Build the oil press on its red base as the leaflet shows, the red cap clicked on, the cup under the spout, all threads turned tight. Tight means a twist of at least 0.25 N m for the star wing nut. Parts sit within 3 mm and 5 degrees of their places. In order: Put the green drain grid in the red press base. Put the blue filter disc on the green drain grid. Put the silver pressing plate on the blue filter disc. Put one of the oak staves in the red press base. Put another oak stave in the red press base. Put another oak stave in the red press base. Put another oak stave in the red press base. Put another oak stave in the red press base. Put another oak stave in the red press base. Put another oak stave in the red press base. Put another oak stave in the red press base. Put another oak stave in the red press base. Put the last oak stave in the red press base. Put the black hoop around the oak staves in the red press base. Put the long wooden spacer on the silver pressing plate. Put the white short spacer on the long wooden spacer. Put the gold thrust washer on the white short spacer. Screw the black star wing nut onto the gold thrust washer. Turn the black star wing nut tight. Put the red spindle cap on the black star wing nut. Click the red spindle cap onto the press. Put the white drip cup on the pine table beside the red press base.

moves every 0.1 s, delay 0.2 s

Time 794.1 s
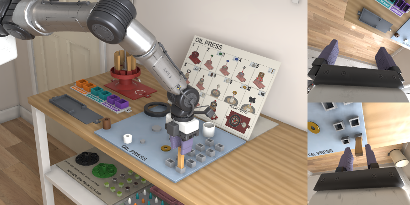C526 R527689554500600499564500423033e479580534 L400618690500600500583500444094e332582734

hold
hold
hold
hold
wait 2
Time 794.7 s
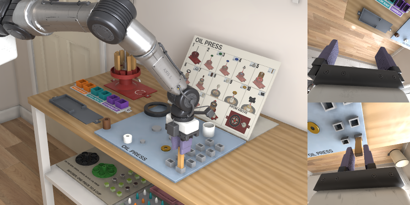C526 R527689554500600499564500423018e479580534 L400618690500600500583500444094e332582734

hold
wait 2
R500492500
R499482501
R498472507500498500500e488486490
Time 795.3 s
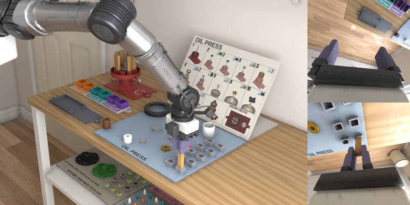C526 R527688554500600499564500423017e478579534 L400618691500600500583500444094e332582734

R495467516500496500500
R490472531500495500500
R485481543500494500500
R483486550501494500500
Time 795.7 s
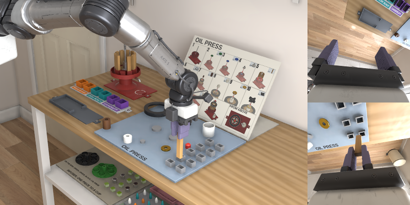C526 R525676561500600499568499426017e474573531 L400618690500600500583500444094e332582734

R483487550501495501500
R483487550500495501500
R484488550500494500500
R484488550500494500500
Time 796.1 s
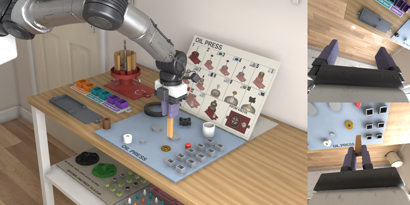C526 R517670583500600499574500432017e476572534 L400618690500600500583500444094e332582734

R483487550500494500500
R483487550500494500500
R483487550501494500500
R484488550501495501500
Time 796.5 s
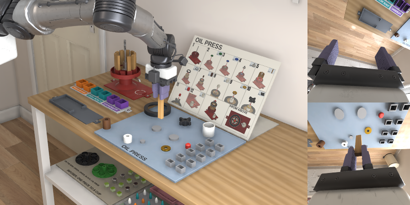C526 R510664605501600499580499440017e482577539 L400618690500600500583500444094e332582734

R484487550500495501500
R484487550500494500500
R483487550500494500500
R483488549500494500500
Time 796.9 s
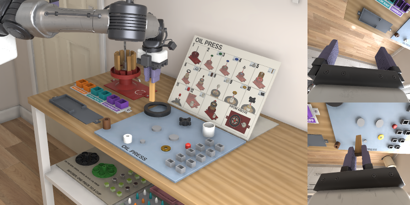C526 R503658626500600500584500446017e490590549 L400618690500600500583500444094e332582734

R484488550500495500500
R484487550500495500500
R483487550500494500500e510531550
R483487550501494500500e507525554
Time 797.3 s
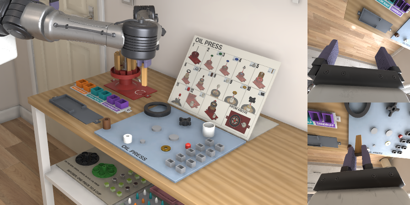C526 R495653648500600499589500454017e496607567 L400618690500600500583500444094e332582734

R483488550501494500500e504521555
R483489550500494500500e501518556
R483489550500494500500
R483491551500495500500e496504555
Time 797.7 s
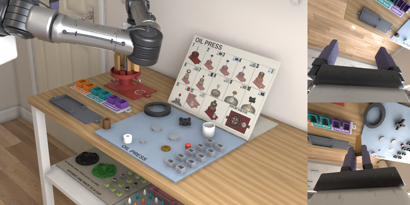C526 R488647670500600500592500462017e498617591 L400618690500600500583501444094e332582734

R483493550500495500500e494496553
R483495551501494499500e493489550
R483497551501494499500e489491550
R483499551500494500500e485495549
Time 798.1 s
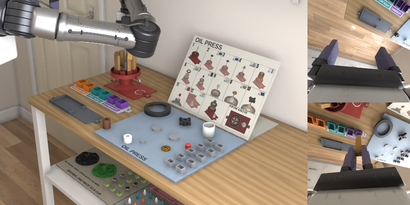C526 R480644692500600499595500470017e496616614 L400618691500600500583500444094e332582734

R484505548500494500500
R488521537501495500500
R492537523501495500500
R497545510
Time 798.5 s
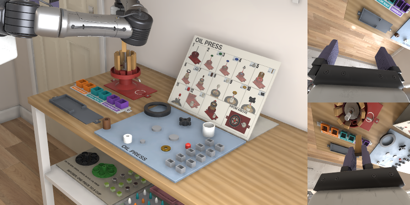C526 R474647712500600499598500478017e489616633 L400617691500600501583501444094e332582734

R500544502
R500533499
R500521499
R500510500
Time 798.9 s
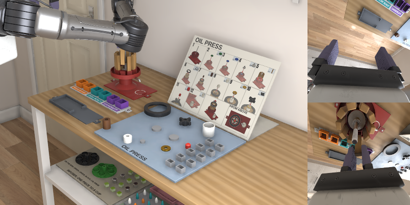C526 R473664715500600500598500480017e486624634 L400618690500600500583500444094e332582734

hold
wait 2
R501501499
R501502499
R500504499
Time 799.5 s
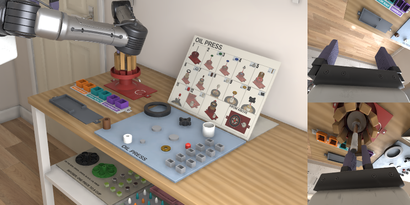C526 R473667715500600500598500480017e486625634 L400618690500600500583500444094e332582734

R500505499
R500505500500499501500
R500505500
R499506500500500500500
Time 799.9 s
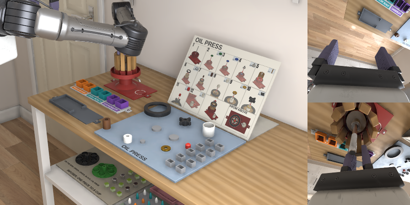C526 R473669714500600500598500481017e485626634 L400618690500600500583500444094e332582734

R500505500
R500504500
hold
hold
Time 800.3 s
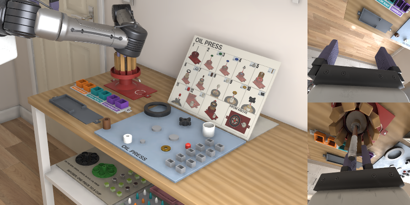C526 R473671714500600500598500481017e485627634 L400618690500600500583500444094e332582734

hold
R500500500500500500510
hold
hold
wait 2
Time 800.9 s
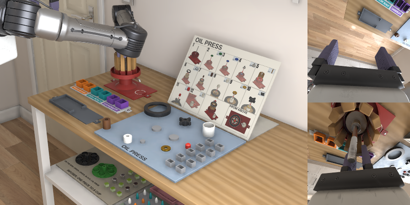C526 R473671714500600500598500481023e485627634 L400618690500600500583500444094e332582734

hold
hold
hold
hold
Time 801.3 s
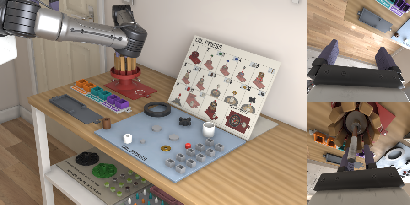C526 R473671714500600500598500481027e485627634 L400618690500600500583500444094e332582734

R500492500
R501484499500500500509
R508479491500501500500
R516480481500502500500
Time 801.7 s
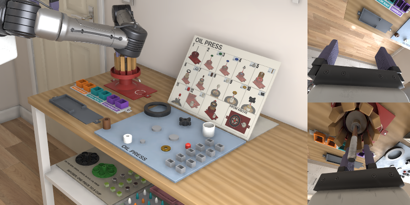C526 R473669714500600500598500481027e486625634 L400618690500600500583500444094e332582734

R525490470500502500500
R530502463500502500500e517494462
R532510460500502500500
R531514461500502500500
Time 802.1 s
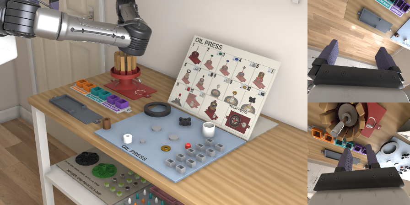C526 R481663705500600500598500479036e492622621 L400618691500600500583500444094e332582734

R530519463500502500500
R529523464500502500500
R529525465500502500500
R528527465
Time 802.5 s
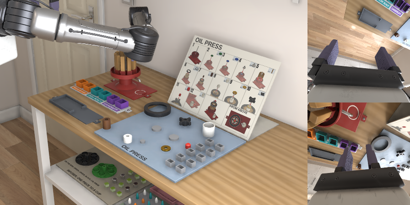C526 R494670688500600500597500476036e496622604 L400618691500600500583500444094e332582734

R528528466500502500500
R528528466
R528527466500502500500
R527527466500502500500
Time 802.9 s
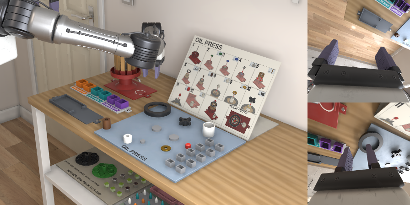C526 R507682673500600500596500473036e497623591 L400618690500600500583500444094e332582734

R524526470
R520524475500501500500e500498489
R513520485500502500500
R507515493
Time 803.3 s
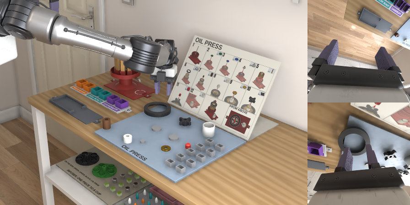C526 R518693659500600500596501471036e496623584 L400618690500600500583500444094e332582734

R502509498
hold
hold
R500499500
